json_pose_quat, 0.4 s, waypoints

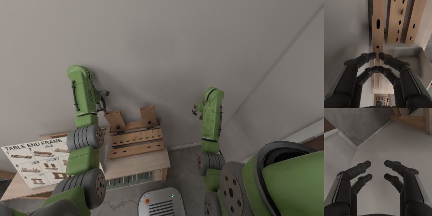R 530 -358 1068, 32 -12 -94, 55 83 8, 29, tips 18 -23 147, 18 22 146, -18 23 146, -18 -23 147. L 625 295 1133, 0 4 -100, -100 0 0, 2, tips 18 8 147, 18 -11 146, -18 -5 146, -18 6 146. Base. Camera 111 -14 1663, 65 -11 -75, -17 -98 0
{"right": {"position": [0.530, -0.358, 1.068], "rotation": [0.172, 0.290, 0.941, -0.010], "gripper": 0.029, "thumb": [0.018, -0.023, 0.147], "index": [0.018, 0.022, 0.146], "middle": [-0.018, 0.023, 0.146], "ring": [-0.018, -0.023, 0.147]}, "left": {"position": [0.625, 0.295, 1.133], "rotation": [0.014, -0.708, 0.706, 0.012], "gripper": 0.002, "thumb": [0.018, 0.008, 0.147], "index": [0.018, -0.011, 0.146], "middle": [-0.018, -0.005, 0.146], "ring": [-0.018, 0.006, 0.146]}, "base": [0.000, 0.000, 0.000]}

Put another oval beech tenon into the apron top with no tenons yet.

{"right": {"position": [0.531, -0.357, 1.068], "rotation": [0.172, 0.290, 0.942, -0.010], "gripper": 0.030, "thumb": [0.019, -0.024, 0.146]}, "left": {"position": [0.625, 0.295, 1.122], "rotation": [0.016, -0.708, 0.706, 0.001], "gripper": 0.000, "thumb": [0.018, -0.007, 0.140], "index": [0.018, 0.010, 0.137], "middle": [-0.018, 0.013, 0.137], "ring": [-0.018, -0.012, 0.137]}}
